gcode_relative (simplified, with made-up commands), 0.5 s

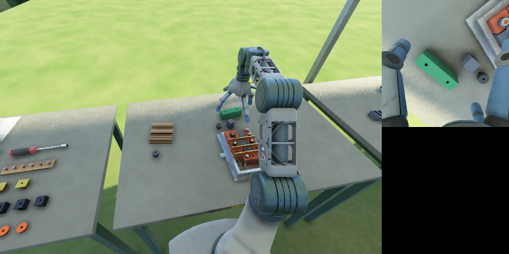R 657 -209 99, 6 1 -100, -11 99 1, 160, tips 0 -91 158, 123 0 139, 0 90 157, -122 0 140. Base. Camera 20 147 651, 69 -14 -72, -20 -98 0

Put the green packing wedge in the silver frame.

G91 G1 X18.1 Y-2.1 Z-18.4 A0.0 B-0.5 C1.1 S160.4
